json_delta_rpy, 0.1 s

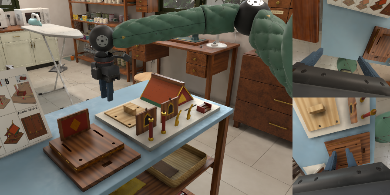R 802 -123 186, 0 0 -100, -100 -3 0, 28. L 756 325 277, 0 0 -100, 0 -100 0, 110. Camera 89 321 548, 68 -61 -41, -67 -74 -1

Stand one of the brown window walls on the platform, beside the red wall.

{"right": {"position": {"x": -10.2, "y": -18.8, "z": -6.0}}, "left": {"position": {"x": 0.0, "y": 0.2, "z": 0.0}}}
